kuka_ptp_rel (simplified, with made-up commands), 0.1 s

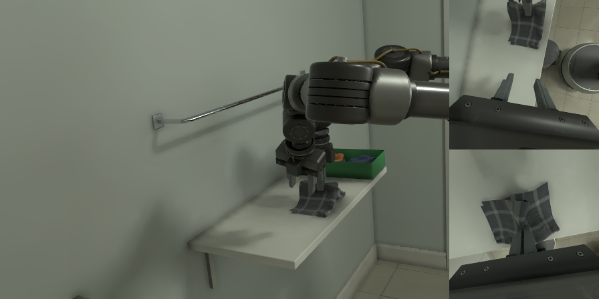R joints 100 -13 -114 51 -75 23 156, 597 24 878, 0 0 -100, 0 -100 0, 3. L joints 110 50 -109 110 -53 10 62, 552 237 955, 23 -42 -88, -97 0 -26, 43. Torso joints 664. Base. Camera 41 1253 1339, 57 -79 -23, -82 -56 -12

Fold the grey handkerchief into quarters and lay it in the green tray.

R: PTP_REL {A1 0.37, A2 0.04, A3 0.21, A4 0.11, A5 -0.30, A6 0.18, A7 -0.03}
R: GRIP(0.0)
